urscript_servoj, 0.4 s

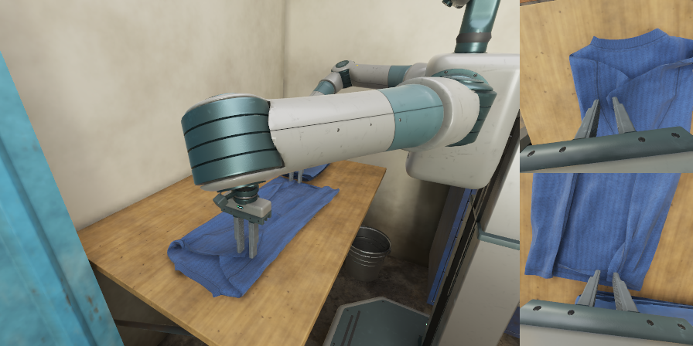R joints 94 31 -120 110 -98 62 -10, 543 -147 28, 1 0 -100, 100 1 1, 30. L joints 96 63 -124 124 -105 65 -26, 460 355 32, 0 0 -100, 100 0 0, 30. Torso joints 722. Base. Camera 109 849 538, 48 -78 -41, -85 -52 -1
servoj([1.6392, 0.5376, -2.0945, 1.9206, -1.7020, 1.0898, -0.1757]) # right
rq_move(196) # right
servoj([1.6745, 1.0984, -2.1567, 2.1585, -1.8263, 1.1393, -0.4623]) # left
rq_move(195) # left
set_torso([0.722])
set_base([0.000, 0.000, 0.0000])

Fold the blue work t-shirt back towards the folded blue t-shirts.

servoj([1.6584, 0.5507, -2.1107, 2.0243, -1.7371, 1.0950, -0.0834]) # right
rq_move(188) # right
servoj([1.6560, 1.1511, -2.1128, 2.2385, -1.8476, 1.1921, -0.4337]) # left
set_torso([0.724])
set_base([0.000, 0.000, -0.0003])
